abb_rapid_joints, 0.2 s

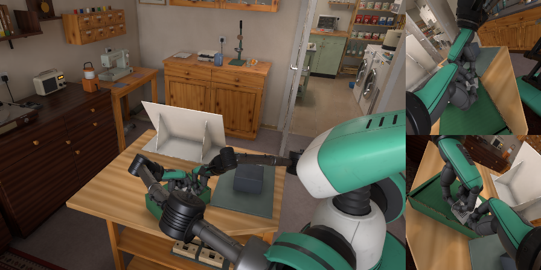R joints 72 29 -64 106 37 -90 70, 544 -24 83, 1 11 -99, 100 -7 0, 0, tips 16 44 123, 24 48 125, 7 47 123, -10 43 56, -22 42 50. L joints 102 10 -121 34 -10 89 95, 557 34 86, -33 -16 -93, 19 95 -23, 0, tips 17 -39 106, 19 -50 108, 6 -45 63, -10 -43 56, -22 -42 51. Torso joints 231. Base. Camera -6 564 791, 59 -64 -49, -72 -69 3
T_ROB_R: MoveAbsJ [71.9,28.6,-64.2,105.7,37.0,-89.6,70.1], vmax, fine, tool0;
T_ROB_R: g_MoveTo 0.0;
T_ROB_R: Set_thumb [15.7,43.8,123.0];
T_ROB_R: Set_index [23.6,48.2,124.6];
T_ROB_R: Set_middle [7.4,47.2,123.1];
T_ROB_R: Set_ring [-9.9,43.2,55.6];
T_ROB_R: Set_little [-21.8,41.8,50.5];
T_ROB_L: MoveAbsJ [102.0,9.8,-121.0,33.9,-10.1,88.8,95.3], vmax, fine, tool0;
T_ROB_L: g_MoveTo 0.0;
T_ROB_L: Set_thumb [16.9,-39.4,106.4];
T_ROB_L: Set_index [19.5,-50.2,108.5];
T_ROB_L: Set_middle [6.2,-44.7,63.1];
T_ROB_L: Set_ring [-10.2,-43.2,55.8];
T_ROB_L: Set_little [-21.9,-41.8,51.0];
Set_torso [231.4];
Set_base [0.0,0.0,0.0];

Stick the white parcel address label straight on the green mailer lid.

T_ROB_R: MoveAbsJ [72.7,30.3,-62.9,107.2,38.5,-89.1,66.9], vmax, fine, tool0;
T_ROB_R: g_MoveTo 0.4;
T_ROB_R: Set_thumb [19.5,72.2,108.0];
T_ROB_R: Set_index [18.8,34.5,117.4];
T_ROB_R: Set_middle [4.2,36.4,117.0];
T_ROB_R: Set_ring [-10.1,43.5,55.4];
T_ROB_R: Set_little [-21.3,41.2,50.0];
T_ROB_L: MoveAbsJ [102.4,10.2,-121.0,34.7,-10.1,88.5,95.4], vmax, fine, tool0;
T_ROB_L: Set_thumb [19.6,-57.1,94.6];
T_ROB_L: Set_index [23.2,-33.2,93.5];
T_ROB_L: Set_middle [6.2,-44.8,63.0];
T_ROB_L: Set_ring [-10.3,-43.5,55.6];
T_ROB_L: Set_little [-21.2,-41.0,50.9];
Set_base [0.1,-0.1,0.0];
